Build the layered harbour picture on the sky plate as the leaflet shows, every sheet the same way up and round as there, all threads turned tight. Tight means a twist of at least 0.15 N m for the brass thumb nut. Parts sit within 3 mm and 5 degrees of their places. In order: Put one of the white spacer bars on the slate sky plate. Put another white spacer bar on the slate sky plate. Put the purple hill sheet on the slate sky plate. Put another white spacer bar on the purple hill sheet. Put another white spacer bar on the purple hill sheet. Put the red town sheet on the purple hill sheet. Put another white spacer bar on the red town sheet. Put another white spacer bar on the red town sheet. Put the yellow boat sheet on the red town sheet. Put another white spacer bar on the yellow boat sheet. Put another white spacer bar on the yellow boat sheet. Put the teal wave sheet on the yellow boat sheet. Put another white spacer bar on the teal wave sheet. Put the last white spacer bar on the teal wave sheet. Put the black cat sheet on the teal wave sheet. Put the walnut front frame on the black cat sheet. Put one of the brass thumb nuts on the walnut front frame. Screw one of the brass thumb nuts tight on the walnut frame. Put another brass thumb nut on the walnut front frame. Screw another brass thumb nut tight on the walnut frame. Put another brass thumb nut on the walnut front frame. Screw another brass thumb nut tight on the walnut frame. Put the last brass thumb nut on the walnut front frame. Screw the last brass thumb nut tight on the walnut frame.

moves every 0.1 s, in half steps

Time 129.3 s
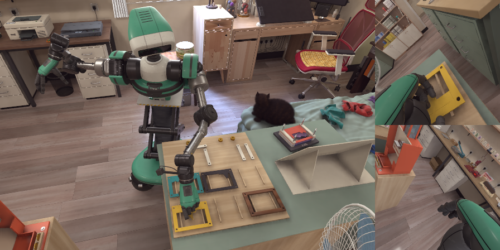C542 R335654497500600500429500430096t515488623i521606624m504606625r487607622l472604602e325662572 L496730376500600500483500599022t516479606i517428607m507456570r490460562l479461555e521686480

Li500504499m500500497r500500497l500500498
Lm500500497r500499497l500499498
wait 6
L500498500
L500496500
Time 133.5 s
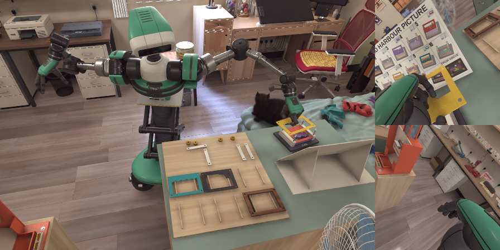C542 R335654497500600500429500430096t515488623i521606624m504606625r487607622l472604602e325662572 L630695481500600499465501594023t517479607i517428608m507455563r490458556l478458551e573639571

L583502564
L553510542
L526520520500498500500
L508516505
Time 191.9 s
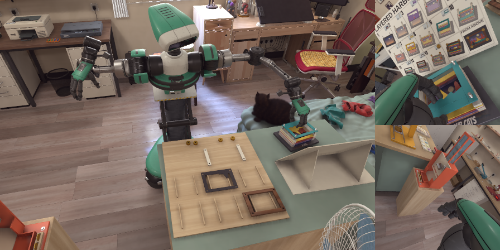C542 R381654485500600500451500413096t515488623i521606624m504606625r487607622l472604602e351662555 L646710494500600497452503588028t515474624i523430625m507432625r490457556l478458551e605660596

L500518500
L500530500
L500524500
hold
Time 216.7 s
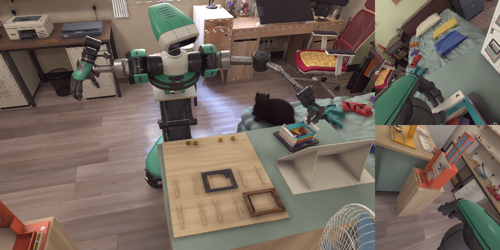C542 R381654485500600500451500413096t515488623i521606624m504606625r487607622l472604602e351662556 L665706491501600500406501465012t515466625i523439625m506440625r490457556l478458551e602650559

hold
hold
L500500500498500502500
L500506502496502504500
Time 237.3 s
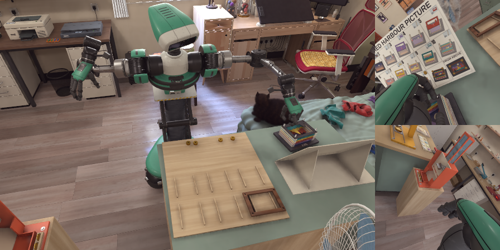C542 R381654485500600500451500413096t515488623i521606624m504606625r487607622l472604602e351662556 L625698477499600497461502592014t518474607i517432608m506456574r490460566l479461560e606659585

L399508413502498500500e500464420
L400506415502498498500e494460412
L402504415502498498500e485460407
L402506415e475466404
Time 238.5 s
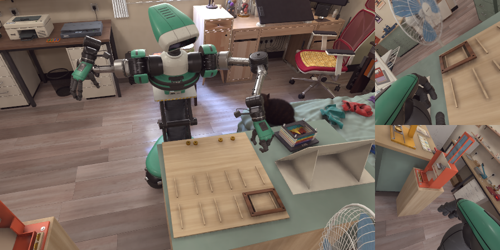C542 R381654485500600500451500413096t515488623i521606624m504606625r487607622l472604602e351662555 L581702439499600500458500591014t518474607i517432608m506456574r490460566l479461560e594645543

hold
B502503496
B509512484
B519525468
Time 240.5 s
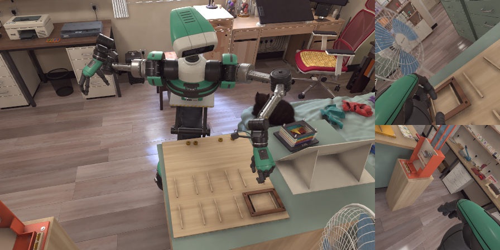C542 R388654494500600500430500429096t515488623i521606624m504606625r487607622l472604602e377662569 L569701398500600500483500598014t518474607i517432608m506456574r490460566l479461560e609645495

hold
Lt500501501i500499502m500500501
Lt500507509i500490511m499499513
Lt501520517i501476517m498489534
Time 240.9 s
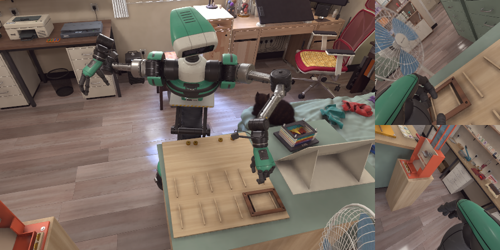C542 R388654494500600500430500429096t515488623i521606624m504606625r487607622l472604602e377662569 L570702398500600500483500598021t518478612i517426616m506457582r490460566l479461560e609645495

Lt498532515i505468513m499459547
Lt499530507i506477505m501445535
Lt498518500m502451516
Lt498508498i503495499m502473502
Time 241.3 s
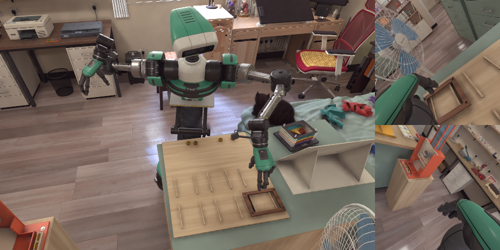C542 R388654494500600500430500429096t515488623i521606624m504606625r487607622l472604602e377662569 L570702398500600500483500598096t516510624i523397625m506401626r490460566l479461560e609645495

Li501497499m500489500
hold
hold
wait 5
L502486498t500491502i500504501m500503500
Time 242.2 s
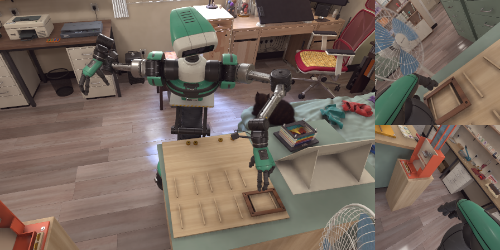C542 R388654494500600500430500429096t515488623i521606624m504606625r487607622l472604602e377662569 L570701398500600500483500598096t515512623i524395625m506394626r490460566l479461560e609645495

L505480490t500485502i500510501m500509500
L516498465t500484501i500511500m500511500
L528530438t500489500i500508499m500511500
L536556417t500491500i500508499m500511500
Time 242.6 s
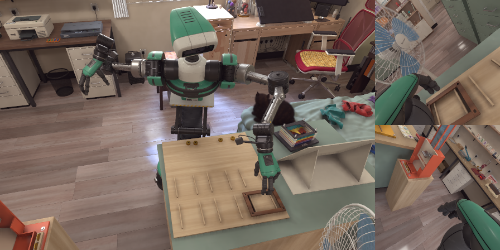C542 R388654494500600500430500429096t515488623i521606624m504606625r487607622l472604602e377662569 L573702391500600500483500598074t515496625i523408625m506405626r490460566l479461560e606646492

L539568407t500488500i500511500m500512500
L536568415t500487500i500512500m500512500
L529560434t500490500i500512500m500512500
L517546461t500491500i500512500m500512500
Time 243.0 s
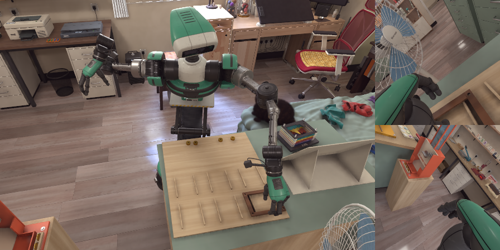C542 R388654494500600500430500429096t515488623i521606624m504606625r487607622l472604602e377662569 L580716375500600501483499598046t515482625i523421625m506420626r490460566l479461560e592656481

L509534483t500491500i500512500m500513500
L504518496t500501500i500502500m500502500
L502506498498500500500t501490498i500505499m500506498r500500499l500499499
Lt500498500i500503500m500503500r500500501
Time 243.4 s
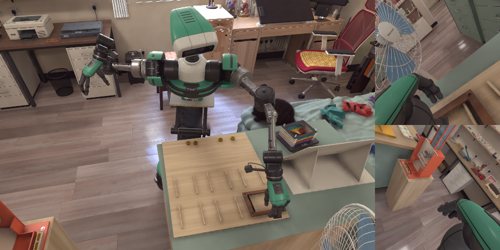C542 R388654494500600500430500429096t515488623i521606624m504606625r487607622l472604602e377662569 L581720372500600500483500598028t515474624i523431625m506431625r490460565l478461559e589659479

Lt500496500i500505500m500505500
Lt500493498i500504499m500503499r500501500l501500500
Lt500499500i500501500m500501500r500501500
Lt501492498i500504499m500504499r500500499
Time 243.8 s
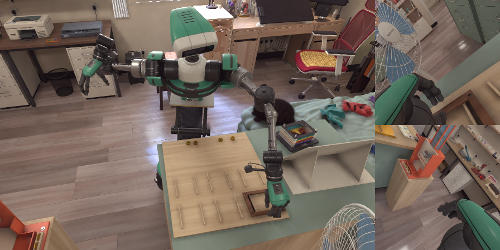C542 R388654494500600500430500429096t515488623i521606624m504606625r487607622l472604602e377662569 L581720372500600500483500598020t515469624i523435625m506435625r490460566l479461559e589659479

Lt501485496i499507499m500508498r500500497l500500497
Lt500503501i500499501m501499501r500499500l500500501
Lt499508502r500500501
Li501495501l500500502
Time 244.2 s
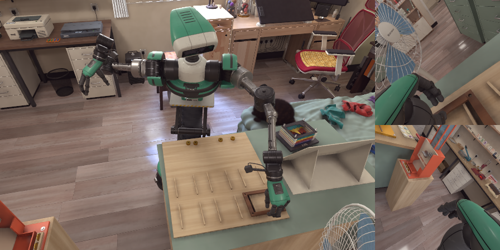C542 R388654494500600500430500429096t515488623i521606624m504606625r487607622l472604602e377662569 L581720372500600500483500598019t515469624i523436626m507435626r490460566l479461560e589659479

hold
L500500502
L502504502
L504510502
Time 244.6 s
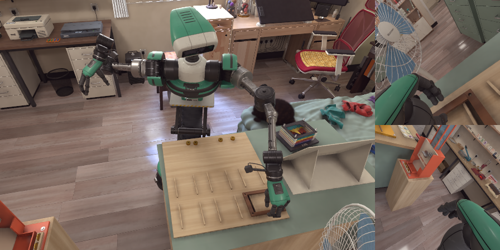C542 R388654494500600500430500429096t515488623i521606624m504606625r487607622l472604602e377662569 L581721372500600500483500598022t515472624i524435625m507434626r490460566l479461560e589659480

L504516502
L502518500e496502498
L500516500
L500512500
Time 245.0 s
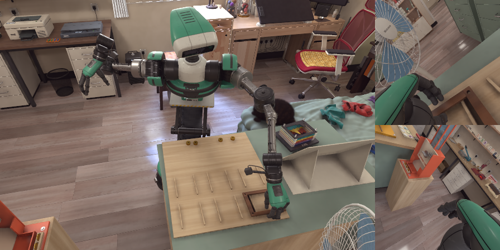C542 R388654494500600500430500429096t515488623i521606624m504606625r487607622l472604602e377662569 L582724372500600500483500598022t515472624i524435625m507434626r490460566l479461560e589660479

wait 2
L500500500
hold
Lt500497500i500503500m500504499
Lt500494500i500505500m500506500
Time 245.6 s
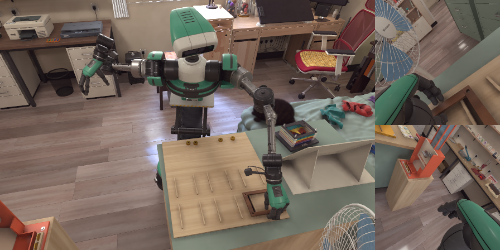C542 R388654494500600500430500429096t515488623i521606624m504606625r487607622l472604602e377662569 L582725372500600500483500598021t515471624i524435625m507435626r490460566l479461560e589661479

Li500505500
Lt500495500i500505500m500505500
Lt500498500i500505500m500505500
Lt500496498i499502499m499503498
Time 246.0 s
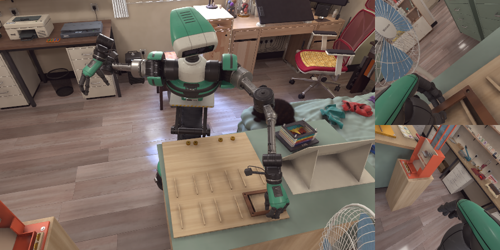C542 R388654494500600500430500429096t515488623i521606624m504606625r487607622l472604602e377662569 L582725372500600500483500598011t515467625i524441626m507441626r490460566l479461560e589661479

Lt501491497i499503498m499504497r500500498l500500498
Lt501487496i499503498m499504497r500500497l501500497
Lt501489497
Li499504499m500505498r500500497l501499497
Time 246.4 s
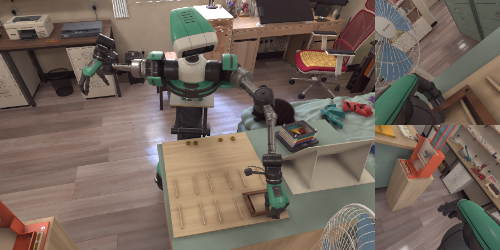C542 R388654494500600500430500429096t515488623i521606624m504606625r487607622l472604602e377662569 L582725372500600500483500598010t515466624i524440625m506441625r490460563l479461557e589661479

Li499505499r500500497
Ll500500498
Lr500500497l500500498
L500498502
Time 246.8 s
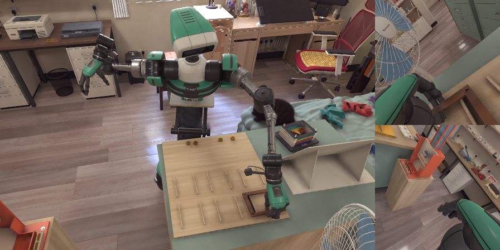C542 R388654494500600500430500429096t515488623i521606624m504606625r487607622l472604602e377662569 L582725372500600500483500598010t515466624i523441625m506441625r490460560l479460554e589661479

L500488504r500499497l500499498
L503474508
L506462532
L508458562500498500500r500499499l500499498
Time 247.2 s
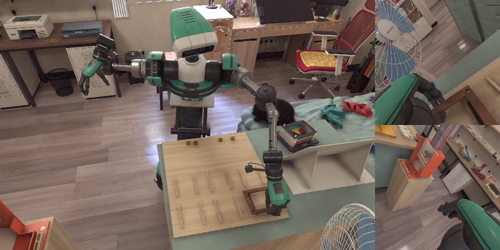C542 R388654494500600500430500429096t515488623i521606624m504606625r487607622l472604602e377662569 L582722374500600500483500598010t515466624i523441625m506441625r490459558l478459553e593657482

L517458593
L518460613502496500500e598460583
L519460621502496500500r499499499e591474590
L517462623502496500500e583488598
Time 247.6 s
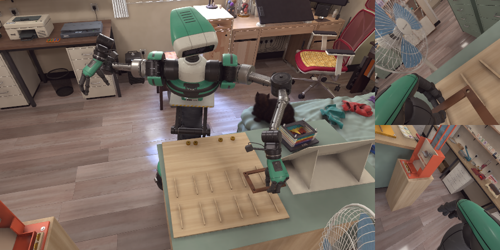C542 R388654494500600500430500429096t515488623i521606624m504606625r487607622l472604602e377662569 L585712396501600499480501598010t515466624i523441625m506441625r490458557l478458551e614650498

L519462623502496502500e573504597
L519462623504496502500e563516600
L519462621504496500500e553528600
L521462621502496500500e545536601
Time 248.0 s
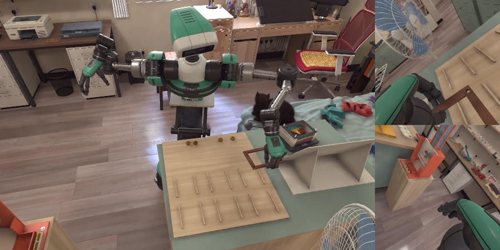C542 R388654494500600500430500429096t515488623i521606624m504606625r487607622l472604602e377662569 L589704421500600499477501597010t515466624i523441625m506441625r490458556l478458551e627653519

L529464618502496500500
L538464616504496500500
L556470610504496502500
L571474601504494502500e502570608
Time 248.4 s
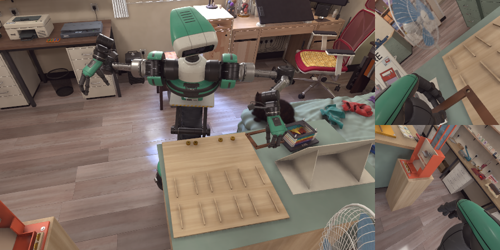C542 R388654494500600500430500429096t515488623i521606624m504606625r487607622l472604602e377662569 L597697445500600499474501596010t515466624i523441625m506441625r490458556l478458551e633664542

L589480588502494500500e489572597
L600486575502496500500
L611492562504496500500
L618496552504494500500e480536556
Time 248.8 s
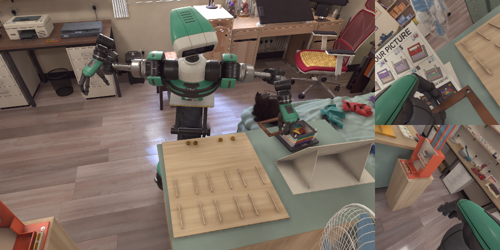C542 R388654494500600500430500429096t515488623i521606624m504606625r487607622l472604602e377662569 L614694460500600499470501596010t515466624i523441625m506441625r490458556l478458551e629676562

L621498541502494500500e483528541
L621498537500494500500e486518531
L615500536502494500500e490514523
L605502533e493510513
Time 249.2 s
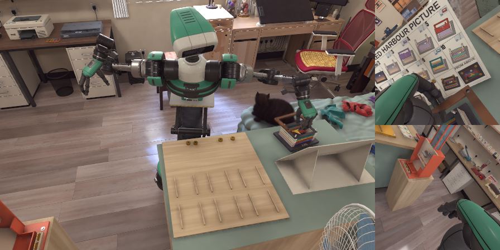C542 R388654494500600500430500429096t515488623i521606624m504606625r487607622l472604602e377662569 L641693470500600500466500594010t515466624i523441625m506441625r490458556l478458551e626681568

L582518524500496498500
L555532516t500490497m500504499r500499499
L529534508
L510530503
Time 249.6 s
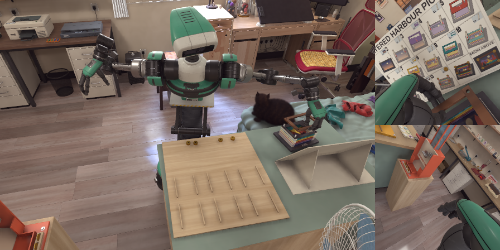C542 R388654494500600500430500429096t515488623i521606624m504606625r487607622l472604602e377662569 L654699474500600500464500593010t514466624i523441625m507441625r490457556l478458551e625683571

L502518500
L500506500
hold
hold
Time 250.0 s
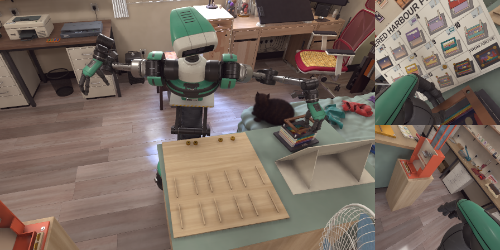C542 R388654494500600500430500429096t515488623i521606624m504606625r487607622l472604602e377662569 L654701474500600500464500593010t514466624i523441625m507441626r490457556l478458551e624683572

L498504500500498500500
L496510498502496500500
L496512498502496500500
L498510498
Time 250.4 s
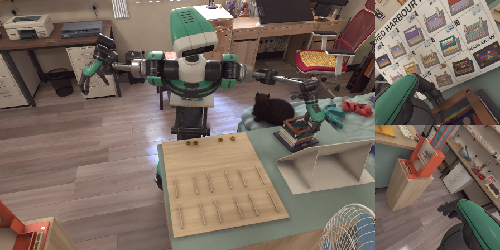C542 R388654494500600500430500429096t515488623i521606624m504606625r487607622l472604602e377662569 L654703474501600501462500593010t514466624i523441625m507441626r490457556l478458551e624683572

L500506500500498500500
L500502500
hold
hold
L500504500e498508498
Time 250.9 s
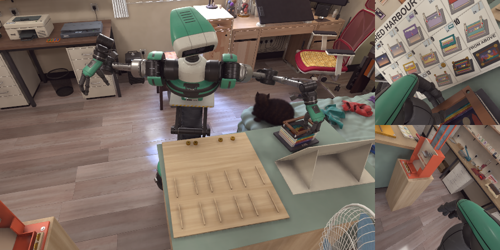C542 R388654494500600500430500429096t515488623i521606624m504606625r487607622l472604602e377662569 L654704474501600501462500592010t514466624i523441625m507441626r490457556l478458551e624683572

L500508500
L500512500
L500510500
hold
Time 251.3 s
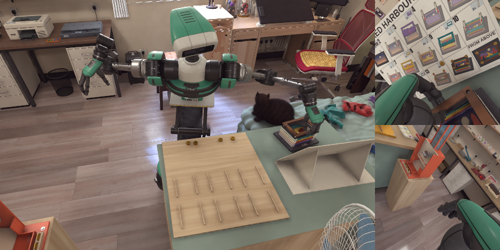C542 R388654494500600500430500429096t515488623i521606624m504606625r487607622l472604602e377662569 L654706474501600501462500592010t514466624i523441625m507441626r490457556l478458551e624684573

hold
L498500500
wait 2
L500500500
L500502500
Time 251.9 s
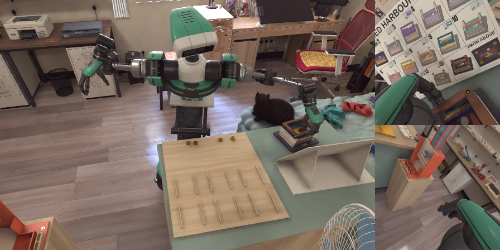C542 R388654494500600500430500429096t515488623i521606624m504606625r487607622l472604602e377662569 L654706474501600501462500592010t514466624i523441625m507441626r490457556l478458551e624684573

L500514500
L500524500
L500520500
hold
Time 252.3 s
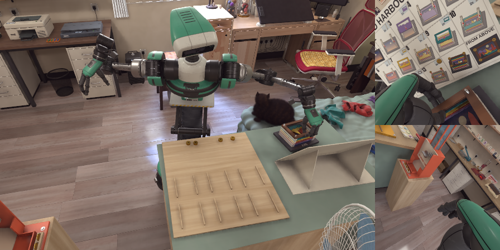C542 R388654494500600500430500429096t515488623i521606624m504606625r487607622l472604602e377662569 L654710474500600501462499592010t514466624i523441625m507441626r490457556l478458551e623684574

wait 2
Lt501493498i500503499
Lt500497499i500501499m500501499
Lt500501500i500499500m500499500
Lt500501500i500499500m500498500
L500498500t500502500i500498500m500498500
Lt500502500i500497500m500497500
Lt500504500i500496500m500496500
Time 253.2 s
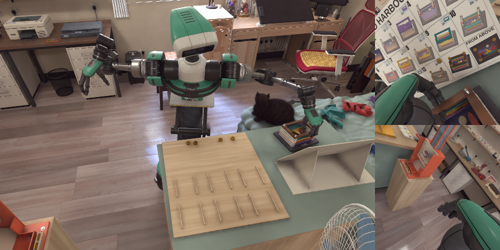C542 R388654494500600500430500429096t515488623i521606624m504606625r487607622l472604602e377662569 L654710474501600501462500592015t514468624i524438625m507438626r490457556l478458551e623684574

Lm500496500r500501502l500501501
Lt501502500i500498500r500502506l501502505
Lm500499500r500501504l500502504
Lr500502504l501502504
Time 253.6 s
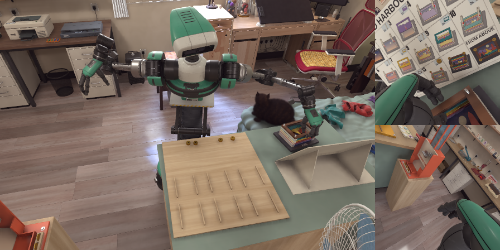C542 R388654494500600500430500429096t515488623i521606624m504606625r487607622l472604602e377662569 L654710474501600501462500592021t515471624i524435625m507434626r490459560l478460554e623684574

Lr500501505l500501504
L500496500
L500486500r500499503l500499503
L498472502r500500502l501500502
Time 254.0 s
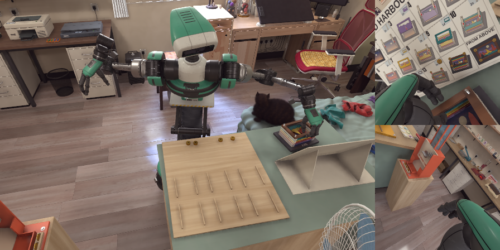C542 R388654494500600500430500429096t515488623i521606624m504606625r487607622l472604602e377662569 L654709474501600501462500592021t515471624i524435625m507434626r490460565l478461558e623684573

L490448501500502500500r500500501e507494487
L476432500e509494483
L438444498500506500500e503500492
L404468499500508500500e498502502
